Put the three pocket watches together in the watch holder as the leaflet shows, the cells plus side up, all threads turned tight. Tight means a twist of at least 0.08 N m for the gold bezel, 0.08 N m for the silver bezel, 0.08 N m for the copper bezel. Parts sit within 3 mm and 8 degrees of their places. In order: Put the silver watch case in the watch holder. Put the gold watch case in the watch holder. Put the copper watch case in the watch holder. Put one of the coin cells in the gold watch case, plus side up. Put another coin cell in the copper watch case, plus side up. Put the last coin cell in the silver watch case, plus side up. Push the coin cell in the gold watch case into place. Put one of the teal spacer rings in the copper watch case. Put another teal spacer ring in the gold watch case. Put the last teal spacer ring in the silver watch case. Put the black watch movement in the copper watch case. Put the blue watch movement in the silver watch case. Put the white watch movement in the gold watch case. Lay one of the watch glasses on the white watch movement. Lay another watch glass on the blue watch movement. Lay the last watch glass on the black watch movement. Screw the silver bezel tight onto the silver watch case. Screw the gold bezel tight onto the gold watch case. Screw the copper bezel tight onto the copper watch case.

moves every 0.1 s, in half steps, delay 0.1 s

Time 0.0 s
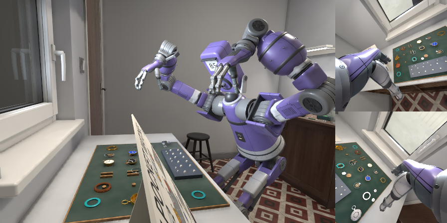C509 R479511487500600500413500450096t515488623i521606624m504606625r487607622e499503563 L547509411500600500587500550096t515512623i521394624m504394625r487393622e618511398

hold
B500501499
B501504497
B502509494
B504514491
B505519488
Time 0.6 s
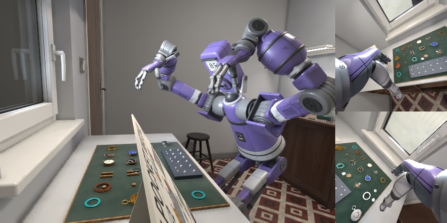C509 R479511487500600500413500451096t515488623i521606624m504606625r487607622e500503562 L546509410500600500587500549096t515512623i521394624m504394625r487393622e617511395

B506523485
B506527482
B507530480
B508533478
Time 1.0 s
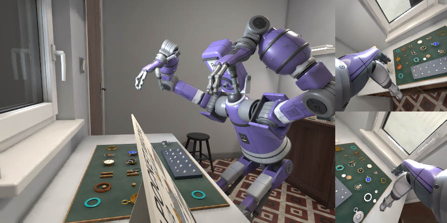C509 R480511483500600500411500455096t515488623i521606624m504606625r487607622e505503557 L544509403500600500589500545096t515512623i521394624m504394625r487393622e614511385

B509535476
B510537475
B510538474
B510539474
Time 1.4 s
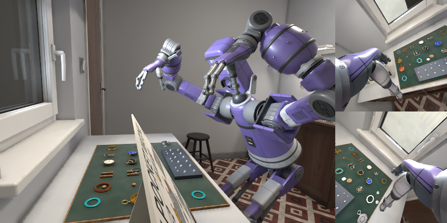C509 R481511479500600500408500461096t515488623i521606624m504606625r487607622e510503551 L540509395500600500592500539096t515512623i521394624m504394625r487393622e609511374

B510540473
B510540474
B510538475
B509536475
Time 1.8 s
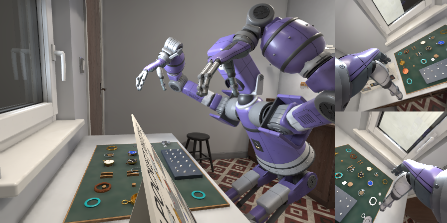C509 R482511472500600500405500468096t515488623i521606624m504606625r487607622e516503543 L534509384500600500595500532096t515512623i521394624m504394625r487393622e602511359

B509534476
B508532478
B507529481
B506525483
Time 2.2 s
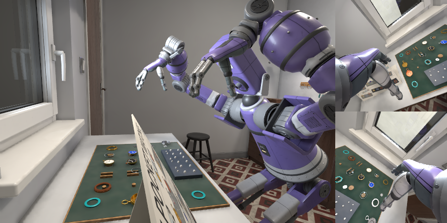C509 R482511468500600500403500474096t515488623i521606624m504606625r487607622e521503536 L529509376500600500597500526096t515512623i521394624m504394625r487393622e594511346

B505521486
B504517489
B503513492
B502508495
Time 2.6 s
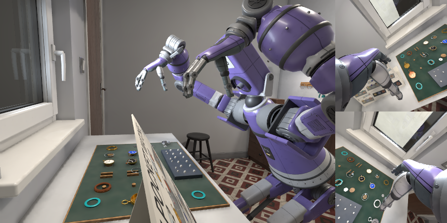C509 R482511464500600500402500479096t515488623i521606624m504606625r487607622e525503530 L525509371500600500598500522096t515512623i521394624m504394625r487393622e589511338

hold
hold
hold
Rm500499500
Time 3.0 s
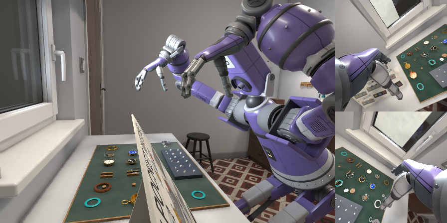C509 R482511464500600500402500479096t515488623i521606624m504606625r487607622e525503529 L524509370500600500598500521096t515512623i521394624m504394625r487393622e588511336

Ri498500500m500485500r500492501
Ri496500500m500453485r500462496
Ri495500500m501445465r502437471
Rm502460453r502448450
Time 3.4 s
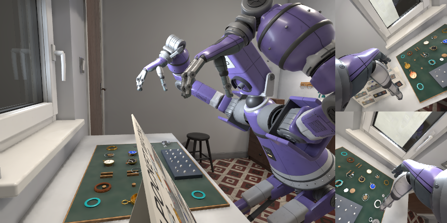C509 R482511464500600500402500479085t515488623i518605624m504571618r487579621e525503529 L524509370500600500598500521096t515512623i521394624m504394625r487393622e588511336

Ri498500500m502483465r503474455
Rr501496474
hold
Rr500501495
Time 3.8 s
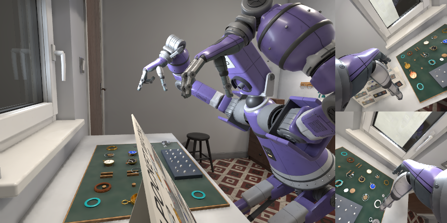C509 R482511464500600500402500479071t515488623i516605624m506544576r490539571e525503529 L524509370500600500598500521096t515512623i521394624m504394625r487393622e588511336

R503512505500498500500t500505501i500495501
R510534517500496500500t500511501i500489501r500500499
R516558532500494500500t500512501i500488501
R521576542500490500500t500511499i500488495
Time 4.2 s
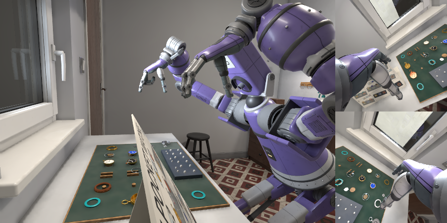C509 R484515466499600500403500478059t515496624i515597625m506543575r490540566e526508535 L524509370500600500598500521096t515512623i521394624m504394625r487393622e588511336

R523586544501486498500t500510494i500492495
R526592547501486498500t500506494i500494492
R525588545498486499500t500504494
R526590545498486499500i499500500
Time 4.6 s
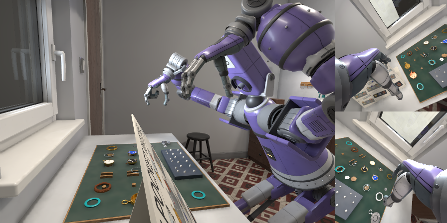C509 R489533475500600500405500469041t515508619i516585618m506543575r490540566e531520550 L524509370500600500598500521096t515512623i521394624m504394625r487393622e588511336

R525590545501486498500t499501498i499500499
R525590545501486498500t497501498e556544560
R525592545500486500500t500500498e566540561
R525592545500486500500t501500499e569534555
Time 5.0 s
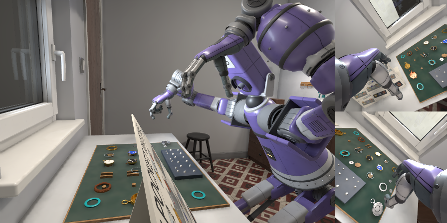C509 R493549483500600500408500460039t514509616i515584617m506543575r490540566e539528559 L524509370500600500598500521096t515512623i521394624m504394625r487393622e588511336

R523590542500486500500
R520584539500486500500
R516572532500488500500
R510558522501490498500
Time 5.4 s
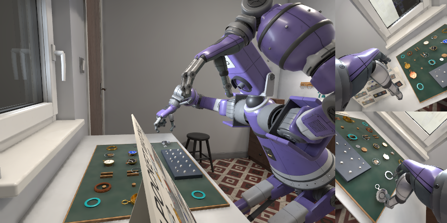C509 R498568492499600500413499451039t515509615i515584616m506543575r490540566e553534570 L524509370500600500598500521096t515512623i521394624m504394625r487393622e588511336

R505534512
R503514505
hold
hold
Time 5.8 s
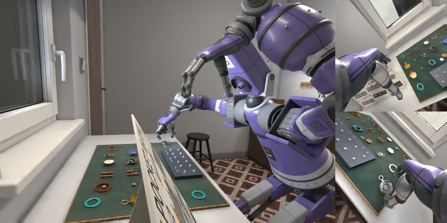C509 R500576495500600500415500447039t515509615i515584616m506543575r490540566e558536572 L524509370500600500598500521096t515512623i521394624m504394625r487393622e588511336

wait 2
R498514499
R498530499
R498534499
R501526498
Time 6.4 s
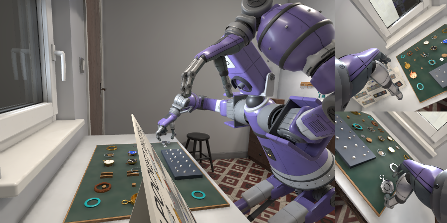C509 R499579495500600500415500448039t515509615i515584616m506543575r490540566e558537572 L524509370500600500598500521096t515512623i521394624m504394625r487393622e588511336

R501518498
R500512500
R500506500
hold
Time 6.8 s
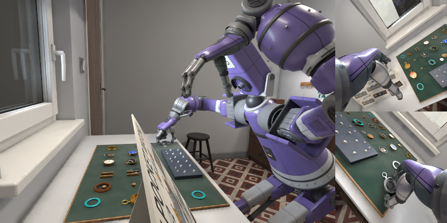C509 R499583494500600500415500448039t515509615i515584616m506543575r490540566e558537572 L524509370500600500598500521096t515512623i521394624m504394625r487393622e588511336

hold
R500498500
R500494500t500503497i501497496
Rt500504499i501497500
R500498500t500507499i501493499m500500497r500500498
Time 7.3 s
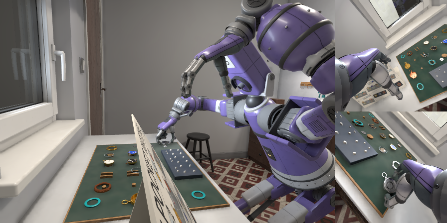C509 R499582494500600500415500448036t515512613i515582614m506543575r490540566e558537572 L524509370500600500598500521096t515512623i521394624m504394625r487393622e588511336

R500502500t500501497i500498496m500501500r500501500
R500506500t500502493i500498492r500500501
Rt501501494i500499494m500500501r500500501
Rt501503496i501497497
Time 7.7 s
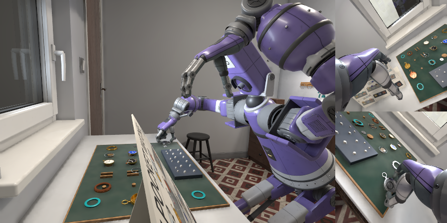C509 R499583494500600500415500448030t515515608i516578608m506544574r490540566e558537572 L524509370500600500598500521096t515512623i521394624m504394625r487393622e588511336

Rt501505499i501495500
Rt501505499
Rt500504500i500495501
Rt500503500i500495500
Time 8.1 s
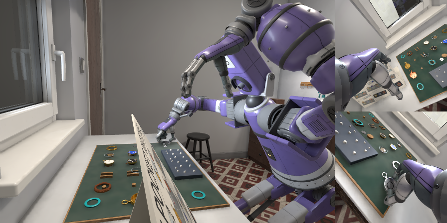C509 R499583494500600500415500448024t516520606i517574608m506543574r490540566e558537572 L524509370500600500598500521096t515512623i521394624m504394625r487393622e588511336

Rt500501499i500498499
Rt500503499i500497498m500500498r500500498
Rt500504498i501495498m500500497r500500497
Rt500506499m500500497r500500497
Rt501506498i501493498m500500497r500500497
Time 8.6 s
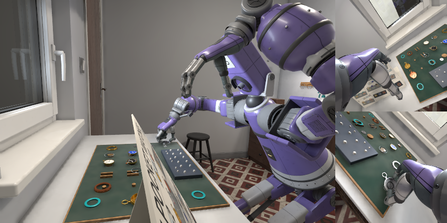C509 R499583494500600500415500448023t516520607i517573607m506543571r490540563e558537572 L524509370500600500598500521096t515512623i521394624m504394625r487393622e588511336

Rt501507498i501492498m500500497r500500497
Rt501508498m500500497r500500497
hold
Rt500509497i501490497m500500497r500501498
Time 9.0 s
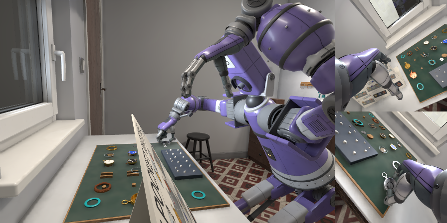C509 R499583494500600500415500448023t517520607i517573608m506544568r490540560e558537572 L524509370500600500598500521096t515512623i521394624m504394625r487393622e588511336

R500492500
R502480494t501510497i502489496m500500497r500501498
R506464473499510502500
R514456446500522500500m500501498r500501498
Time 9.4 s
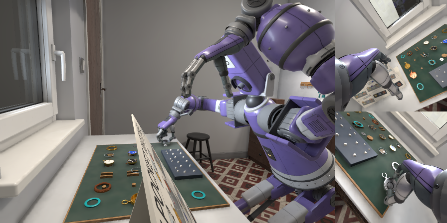C509 R500580494500600500415500448023t517520607i517573608m506544565r490542558e558537572 L524509370500600500598500521096t515512623i521394624m504394625r487393622e588511336

R521458421501542498500e402488442
R523466407501558498500
R524474397502570501500
R524482395500572500500e366466338
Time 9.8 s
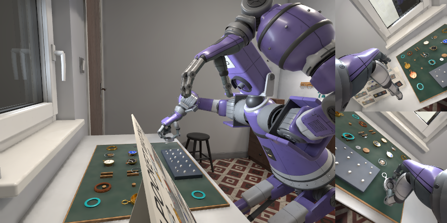C509 R505572475501600500401501484024t517520607i517573608m506545563r490542556e533534554 L524509370500600500598500521096t515512623i521394624m504394625r487393622e588511336

R525488391499572502500e390436320
R527492393501570502500e424418316
R527498391502572501500e452420307
R526506395500570500500e482430324 Le500500500
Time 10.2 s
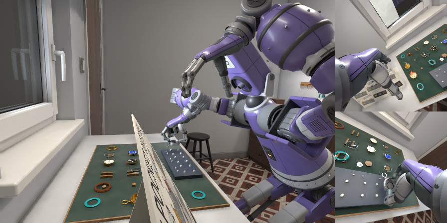C509 R510570452500600500406500534024t517520607i517573608m506545563r490542556e515520516 L524509370500600500598500521096t515512623i521394624m504394625r487393622e588511336

R523518405500562500500e502446342
R520524423499548502500e514458379
R513528449498530499500e517470421
R506526473e514476458
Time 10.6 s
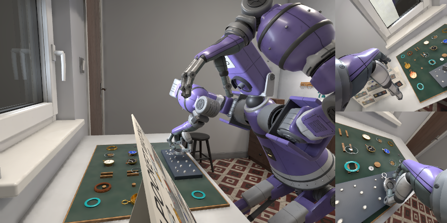C509 R514574437500600501423499564024t517520607i517573608m506545563r490542556e516512494 L524509370500600500598500521096t515512623i521394624m504394625r487393622e588511336

hold
R502506499
hold
R500500500
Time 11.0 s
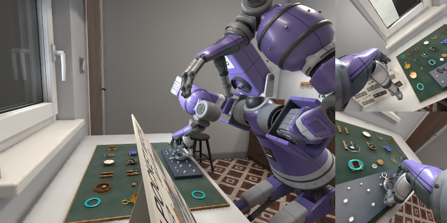C509 R514577435500600500425500566024t517520607i517573608m506545563r490542556e518509488 L524509370500600500598500521096t515512623i521394624m504394625r487393622e588511336

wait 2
R500502500500502500500
R502506501
R502508501502502501500
R500508500
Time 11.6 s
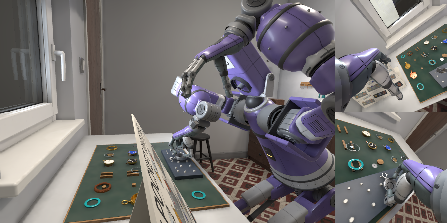C509 R514578435500600500425500567024t517520607i517573608m506545563r490542556e518510488 L524509370500600500598500521096t515512623i521394624m504394625r487393622e588511336

R501506498
R501506498t500508498i501492497r500501499
Rt500503499i500497499r500500499
Rt500499500i500501500r500499500
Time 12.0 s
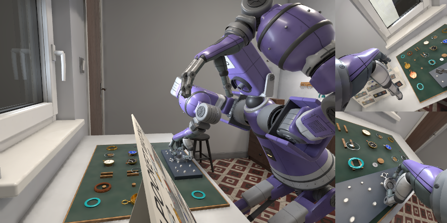C509 R514579435500600501426500567024t517520607i517573608m506545563r490543556e518511487 L524509370500600500598500521096t515512623i521394624m504394625r487393622e588511336

Rt500498500r500499501
Rt498497500i500502500r500500501
Rt499496500i499505500m500499503r500499503
Rt500498500m500500506r500499505
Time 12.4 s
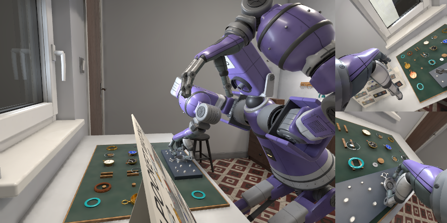C509 R514579435500600501426500567027t516517607i517574608m506545564r490542557e517511487 L524509370500600500598500521096t515512623i521394624m504394625r487393622e588511336

Rm500500506r500499505
Rt500498501i500502501m500500506r500499506
R499498502m500499505
R499496502r500500503
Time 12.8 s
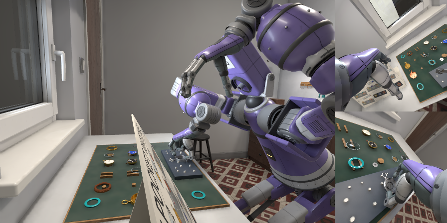C509 R514579435500600501426500567031t516515607i516579609m506544571r490540564e517511487 L524509370500600500598500521096t515512623i521394624m504394625r487393622e588511336

Rm500500502
Rr500500501
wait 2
Lm500501500
Li498500500m500515500r500508501
Li496500500m500547485r500538496
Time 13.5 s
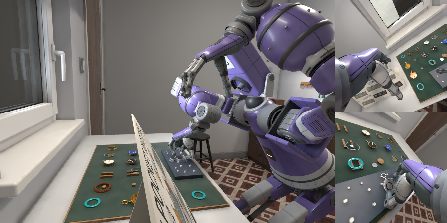C509 R514579435500600501426500567032t516514608i516579609m506544574r490540566e518511488 L524509370500600500598500521096t515512623i521394624m504395625r487393622e588511336

Li495500500m501555465r502563471
Lm502540454r502552451
Li498500500m502517465r503526455
Lr501504474
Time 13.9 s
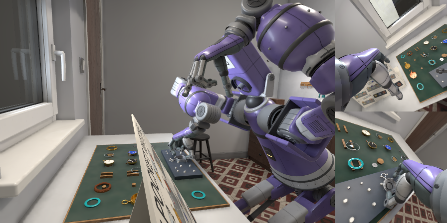C509 R514579435500600501426500567032t516514608i516579609m506544574r490540566e518511487 L524509370500600500598500521072t515512623i516396624m505454584r489459583e588511336

hold
Lr500499495
R496488505t501506499i501495499 L491512504500498500500t500495501i500505501r500500498
R489466516500498500500t501511499i501489499 L476532512500494500500t500489502i500511502
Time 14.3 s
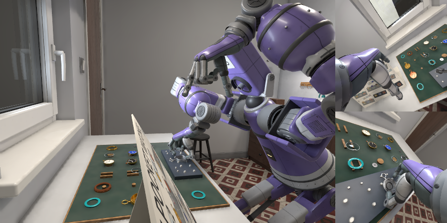C509 R514579435500600501425500567032t516514608i516579609m506544574r490540566e518511487 L524509370500600500598500521071t515512623i515395624m506457575r490460567e588511336

R476454539500486500500t500502500i500498500 L457556521500488500500t500488501i500512501
R460456567498470499500t500498499i500499499 L445574526500484500500t500489499i500513495
R450468587498456499500t500501499i500497499 L438584526500480500500t500490494i500511490e469518506
R446476595500448500500 L436588521500480500500t500489487i500509487e467520507
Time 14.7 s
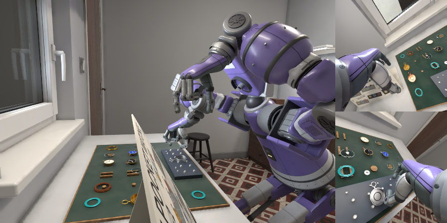C509 R507569448500600500414500551024t517519607i517572608m506544574r490540566e518506508 L513524374500600500595500532044t515495623i516415620m506457575r490460566e582515337

R446484595500444500500t500504500 L438590513500480500500t500491486i500504492e464520510
R443488596500442500500t500504500 L437596509500478500500t500498494i500503494
R443492596500442500500t500503499i500497499m500500499r500500499e551568654 L439592503499478502500t500498497i500501500
R443492596499442502500t500501500i500499501m500500501r500500501e563582643 L440592497499480502500t500496498i500504500m500500498r500500498
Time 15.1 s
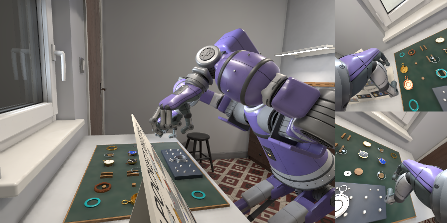C509 R495566467500600499401500513016t517524606i517568607m506544574r490540566e526513540 L500543376500600500589500546034t516488612i516420611m506457575r490460566e574520339

R442496598501442502500i500498500m499500500r499500500 L440596493499480502500t500499497i500500498m500499500r500500499
R445498595501442502500t501504499i501496499m500500498r500500498 L443596488500478500500i500500498r500500501
R454500578500448500500t501501500i500501500m500501500r501500500 L447592482500478500500m500500501r500500501
R466502559500460500500m500500501r500500501 L451590482499480502500e470532516
